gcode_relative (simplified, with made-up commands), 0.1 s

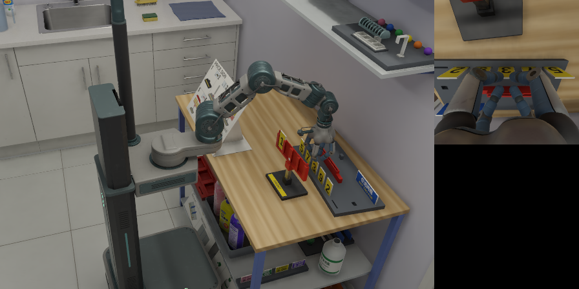R 656 -182 928, 3 0 -100, 80 60 3, 24, tips 0 -22 158, 21 0 157, 0 22 157, -22 0 158. Base. Camera -338 -1370 2093, 32 73 -61, 93 -38 4

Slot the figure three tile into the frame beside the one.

G91 G1 X-0.9 Y0.0 Z-7.6 A-0.3 B0.1 C0.0 S23.8
